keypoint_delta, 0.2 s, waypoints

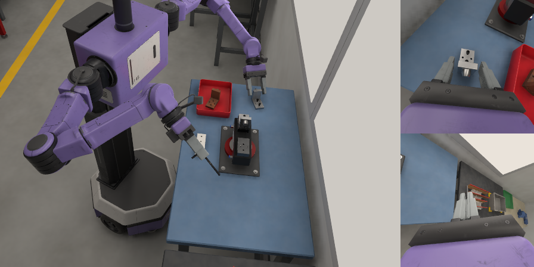R 61 813 609, 65 57 -50, 12 -73 -67, 4. L 333 1075 1168, 16 64 -75, -98 0 -22, 58. Base. Camera 1980, 5 76 64, 100 -7 0

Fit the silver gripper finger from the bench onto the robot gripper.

R500500500500497497499503503 L500500500527500506472500494 B500500500
